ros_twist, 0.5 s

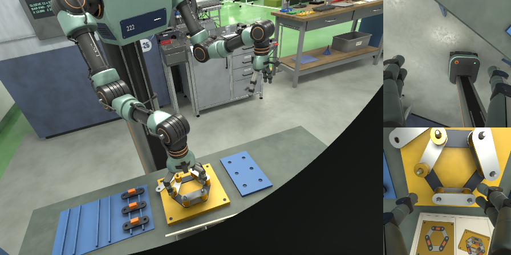R 528 -275 91, 0 1 -100, 43 90 1, 94, tips 0 -57 146, 12 55 147, -12 55 147. L 498 261 209, 0 0 -100, 0 -100 0, 126, tips 0 75 145, 12 -74 147, -12 -74 147. Base. Camera 937 -578 680, -61 55 -58, 73 67 -14

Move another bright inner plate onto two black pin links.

right_twist: {linear: {x: -0.198, y: -0.017, z: -0.013}, angular: {x: 0.10, y: -0.03, z: 0.79}}
right_gripper: {position: 0.095}
right_thumb: {thumb_x: 0.000, thumb_y: 0.000, thumb_z: 0.000}
right_index: {index_x: 0.000, index_y: 0.000, index_z: 0.000}
right_middle: {middle_x: 0.000, middle_y: 0.000, middle_z: 0.000}
left_twist: {linear: {x: -0.001, y: 0.000, z: 0.001}, angular: {x: 0.00, y: 0.00, z: 0.00}}
left_gripper: {position: 0.126}
left_thumb: {thumb_x: 0.000, thumb_y: 0.000, thumb_z: 0.000}
left_index: {index_x: 0.000, index_y: 0.000, index_z: 0.000}
left_middle: {middle_x: 0.000, middle_y: 0.000, middle_z: 0.000}
cmd_vel: {linear: {x: 0.000, y: 0.000}, angular: {z: 0.000}}
